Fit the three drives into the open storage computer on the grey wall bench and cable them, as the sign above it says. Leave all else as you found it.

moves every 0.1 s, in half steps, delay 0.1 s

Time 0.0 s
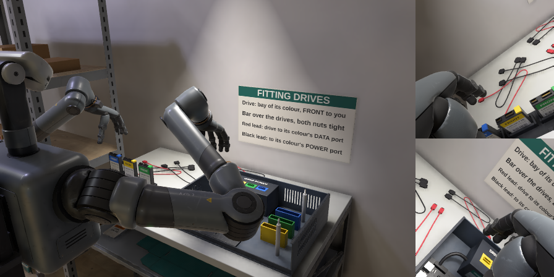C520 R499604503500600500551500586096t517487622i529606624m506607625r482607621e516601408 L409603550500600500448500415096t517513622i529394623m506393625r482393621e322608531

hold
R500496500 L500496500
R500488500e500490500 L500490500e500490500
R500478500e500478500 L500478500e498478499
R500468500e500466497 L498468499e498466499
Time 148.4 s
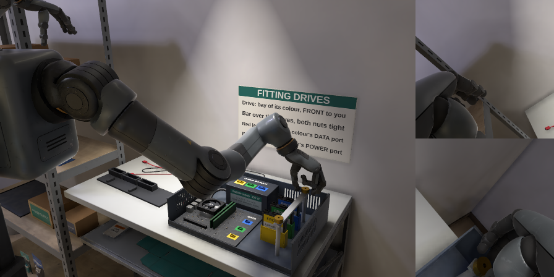C520 R574627483500600500597500476032t517522624i526571624m506572625r487540567e498580417 L377512544508597525451525416096t517513622i529394623m506393625r482393621e293532509

R499500502502388501500
R497498500503390500500
R498496499503396500500
R501498496503408500500
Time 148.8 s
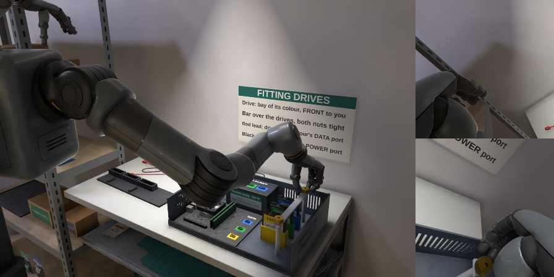C520 R572628484500600499583500555033t518522624i526571624m506572625r487540567e500574398 L377512544508597525451525416096t517513622i529394623m506393625r482393621e293533509

R505498497503442500500t497500500e523454488
R509498492500478500500
R511498491t492500499 L504498498
Rt491500499
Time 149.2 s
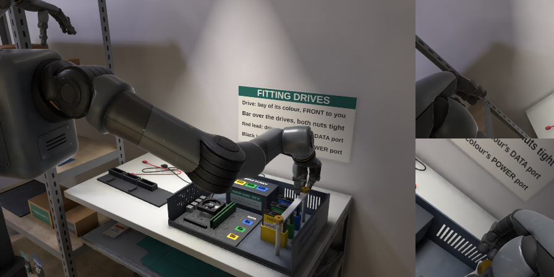C520 R572627484500600500559500581033t523522624i526571624m506572625r487540567e504565395 L376512545508597525452525416096t517513622i529394623m506393625r482393621e293533509

R511498491t492502499i500499500m500497499
Rt493504500i500496500m500494499
Rt494503500
Rt494504500i500496500m500495500
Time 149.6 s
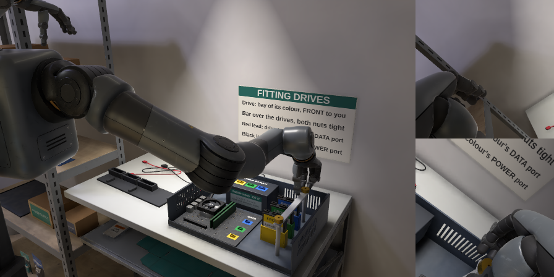C520 R571627484499600500559500580028t523523624i526569624m506568624r487540567e504565394 L376512545508597525451525416096t517513622i529394623m506393625r482393621e293532509

Rt494504499i500496500m500501500
Rt493505500i500496500m500501500
R511498494i500496500
Rt493505499i500496500
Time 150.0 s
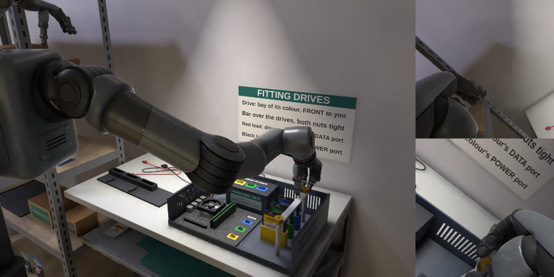C520 R571627484499600500559500580025t524525624i525564624m506568624r487540567e504565394 L376512545508597525451525416096t517513622i529394623m506393625r482393621e293532509

R511500496t493507499i500496500
Rt493507499i500496500
R511500496i500495500 L501500498
Rt493507499i500501500
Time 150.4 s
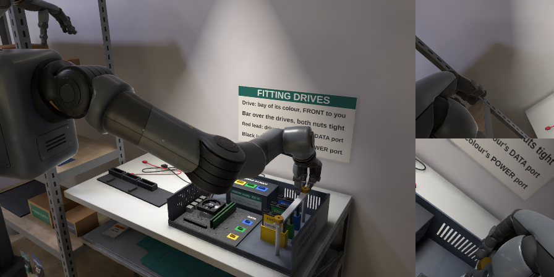C520 R571627484499600500559500580021t524527625i525561625m506568625r487540567e504565394 L376512544508597525451525416096t517513622i529394623m506393625r482393621e293532509

Rt493508499i500501500
hold
Rt493508499
Rt493508499
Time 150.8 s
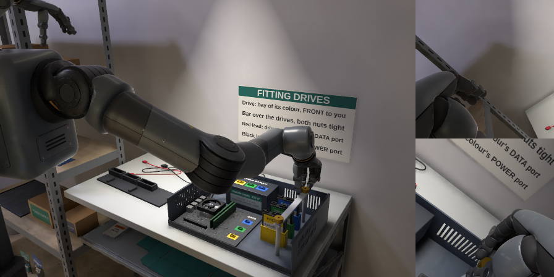C520 R571627484499600500559501581017t524530625i525561625m506568625r487540567e504565394 L376512544508597525451525416096t517513622i529394623m506393625r482393621e293533509

Rt493508499
Rt493509499
Rt493509499
Rt493508498i500499500
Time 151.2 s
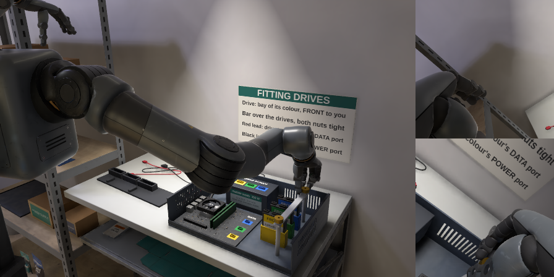C520 R571627484499600500559501581014t523534625i525561625m506568625r487540567e504565394 L376512544508597525451525416096t517513622i529394623m506393625r482393621e293533509

R512498495t494511496i500495499m500496499r500500499 L506498500
Rt495519492i499490497m500491497r500500497
Rt497526488i499487495m500487495
Rt497526488i499488495m500487495r500500497
